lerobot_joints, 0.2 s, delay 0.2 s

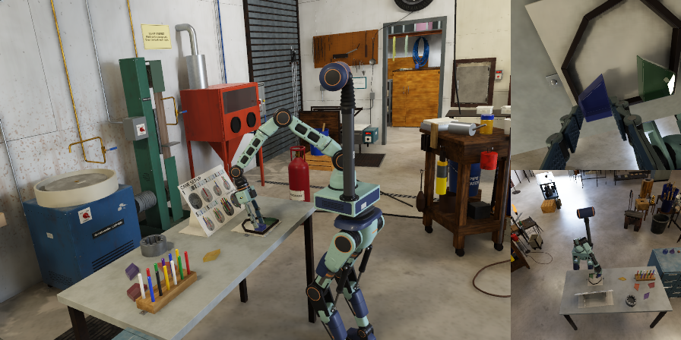R joints -36 46 8 95 5 58 28, 328 334 58, -35 -8 -93, 20 -98 1, 45. Torso joints 390. Base. Camera -915 1631 850, 66 -70 -28, -74 -67 -8
{"j1.pos": -36.0, "j2.pos": 46.4, "j3.pos": 8.2, "j4.pos": 94.6, "j5.pos": 5.1, "j6.pos": 57.6, "j7.pos": 27.8, "grip.pos": 33, "t1.pos": 389.7, "forward.pos": 0.0, "left.pos": 0.0, "turn_left.pos": 0.0}

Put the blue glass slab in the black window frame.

{"j1.pos": -36.1, "j2.pos": 47.5, "j3.pos": 8.2, "j4.pos": 94.6, "j5.pos": 5.0, "j6.pos": 56.5, "j7.pos": 27.7, "grip.pos": 25, "t1.pos": 389.8, "forward.pos": 0.0, "left.pos": 0.0, "turn_left.pos": 0.0}
